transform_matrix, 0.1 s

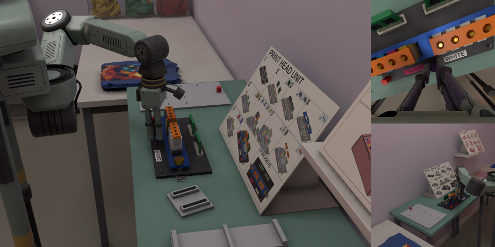R 499 24 53, 0 0 -100, -55 -83 0, 13. Base. Camera 182 -994 644, 33 82 -47, 93 -38 -1
matrix: 0.834 -0.551 -0.001 0.499 -0.551 -0.834 -0.004 0.024 0.001 0.004 -1.000 0.053; gripper: 0.013
base: 0.000 0.000 0.000

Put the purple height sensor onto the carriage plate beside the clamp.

matrix: 0.834 -0.552 -0.001 0.497 -0.552 -0.834 -0.003 0.023 0.001 0.003 -1.000 0.050; gripper: 0.008
